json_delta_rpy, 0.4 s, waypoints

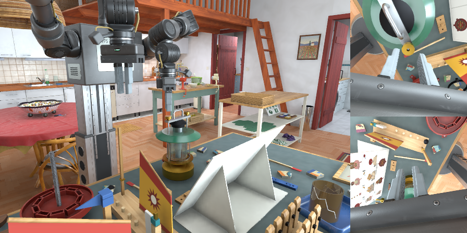R 572 -276 416, 0 0 -100, -93 -36 0, 15. L 510 -20 316, 0 0 -100, 74 -67 0, 35. Base. Camera 1078 -663 490, -62 75 -24, 77 64 0

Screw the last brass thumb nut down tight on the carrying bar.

{"right": {"position": {"x": -0.1, "y": 0.1, "z": -0.1}, "rotation": {"roll": -0.1, "pitch": 0.0, "yaw": 0.0}}, "left": {"position": {"x": -0.7, "y": -0.2, "z": -17.1}, "rotation": {"roll": 0.0, "pitch": 0.1, "yaw": 57.3}}}
